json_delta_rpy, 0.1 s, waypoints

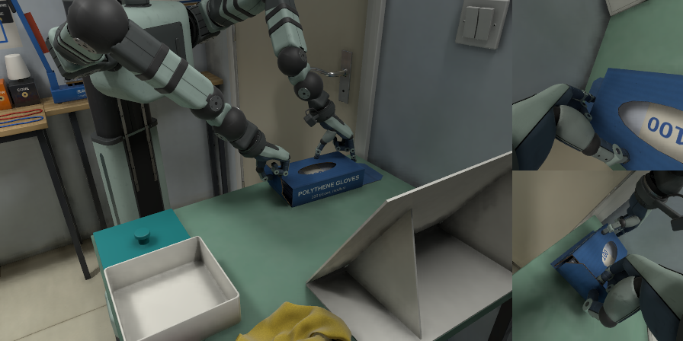R 488 -55 53, 3 6 -100, 53 85 7, 0, tips 15 29 89, 16 40 91, 5 37 54, -8 34 49. L 567 118 56, -11 -6 -99, -83 -54 13, 59, tips 13 8 103, 13 -89 104, 5 -37 63, -8 -33 56. Base. Camera 895 -732 516, -49 72 -48, 84 55 -4

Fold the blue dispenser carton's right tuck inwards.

{"right": {"position": {"x": 4.7, "y": 7.9, "z": 1.3}, "rotation": {"roll": -0.1, "pitch": 0.3, "yaw": 0.2}, "thumb": {"thumb_x": 2.1, "thumb_y": 15.9, "thumb_z": -8.3}, "index": {"index_x": 4.0, "index_y": -14.7, "index_z": -13.7}, "middle": {"middle_x": 0.0, "middle_y": 0.8, "middle_z": -0.5}, "ring": {"ring_x": 0.0, "ring_y": 0.8, "ring_z": -0.5}}, "left": {"position": {"x": -0.1, "y": -0.3, "z": -4.1}, "rotation": {"roll": 0.4, "pitch": -0.3, "yaw": 0.0}, "grip": 0.70, "thumb": {"thumb_x": 2.9, "thumb_y": -2.2, "thumb_z": 0.6}, "index": {"index_x": 0.3, "index_y": 0.0, "index_z": 0.2}, "middle": {"middle_x": -0.4, "middle_y": -0.2, "middle_z": 0.0}, "ring": {"ring_x": 0.3, "ring_y": 0.5, "ring_z": 0.4}}, "base": {"forward": -0.4, "left": -0.1, "turn_left": 0.0}}
